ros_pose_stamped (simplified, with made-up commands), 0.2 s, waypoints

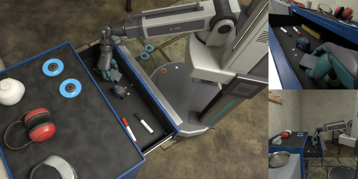R 484 247 34, -41 12 -90, 26 96 1, 45, tips 15 15 122, 23 75 123, 6 75 123, -8 28 64, -17 31 57. Camera 307 816 1060, 5 -45 -89, -98 -20 5
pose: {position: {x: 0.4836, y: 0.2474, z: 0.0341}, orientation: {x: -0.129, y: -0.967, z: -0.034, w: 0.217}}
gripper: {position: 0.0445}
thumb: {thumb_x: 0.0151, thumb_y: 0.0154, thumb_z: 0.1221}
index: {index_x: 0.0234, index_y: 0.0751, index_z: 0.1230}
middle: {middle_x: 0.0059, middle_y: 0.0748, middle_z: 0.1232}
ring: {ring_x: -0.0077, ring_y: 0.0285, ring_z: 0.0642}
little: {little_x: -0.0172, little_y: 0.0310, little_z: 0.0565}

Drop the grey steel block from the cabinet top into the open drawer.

pose: {position: {x: 0.4830, y: 0.2472, z: 0.0289}, orientation: {x: -0.129, y: -0.967, z: -0.033, w: 0.216}}
gripper: {position: 0.0294}
thumb: {thumb_x: 0.0181, thumb_y: 0.0506, thumb_z: 0.1111}
index: {index_x: 0.0215, index_y: 0.0572, index_z: 0.1200}
middle: {middle_x: 0.0060, middle_y: 0.0559, middle_z: 0.1172}
ring: {ring_x: -0.0080, ring_y: 0.0288, ring_z: 0.0649}
little: {little_x: -0.0163, little_y: 0.0302, little_z: 0.0577}
